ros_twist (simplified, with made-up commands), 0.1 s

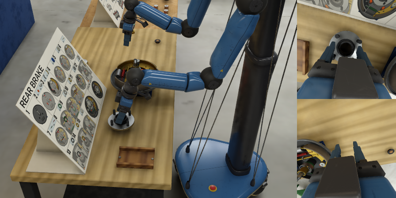R 478 -359 995, 13 -5 -99, -34 -94 0, 42. L 586 156 927, 33 -7 -94, -20 -98 0, 70. Base. Camera 677 1421 2038, -13 -77 -63, -98 18 -1

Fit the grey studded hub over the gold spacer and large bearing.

right_twist: {linear: {x: 0.000, y: 0.000, z: 0.000}, angular: {x: 0.00, y: 0.00, z: 0.00}}
right_gripper: {position: 0.042}
left_twist: {linear: {x: 0.003, y: 0.000, z: -0.017}, angular: {x: 0.00, y: 0.00, z: 0.00}}
left_gripper: {position: 0.070}
cmd_vel: {linear: {x: 0.000, y: 0.000}, angular: {z: 0.00}}
